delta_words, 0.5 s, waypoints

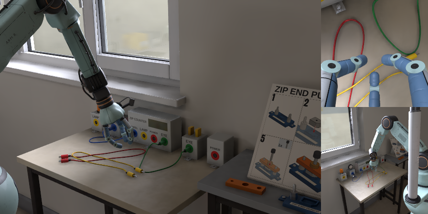R -149 578 1423, 37 93 -1, -3 1 -100, 29, tips 0 -22 146, 19 11 147, -19 11 147. Base. Camera 653, -1 30 95, 100 3 0

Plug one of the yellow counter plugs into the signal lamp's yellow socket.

R right 16 down 19 near 115 cw 42 tipright 6 open 1t500499500i500500500m500500500 B500500500
